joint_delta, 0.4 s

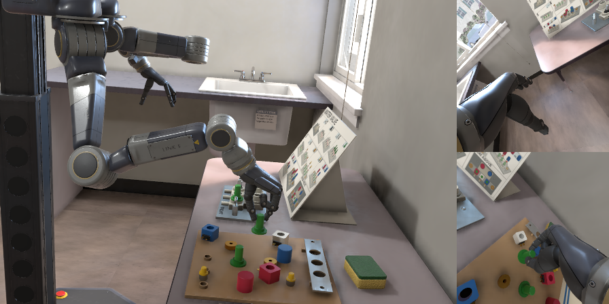R joints 64 32 -50 87 35 -71 -15, 525 -365 101, 0 0 -100, 100 9 0, 6, tips 15 31 124, 16 60 125, 6 44 67, -10 41 60, -21 40 54. L joints 16 83 99 123 -54 -114 -136, 244 437 206, 0 0 -100, -100 0 0, 96, tips 15 12 123, 21 -106 124, 4 -106 125, -13 -107 122, -28 -104 102. Torso joints 577. Base. Camera 305 -1387 556, 12 95 -28, 99 -10 8

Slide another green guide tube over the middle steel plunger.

R432511473616450416643494t500504499i501495499m500500500r500500500l500500500 L500500499500499500500500 B500500500
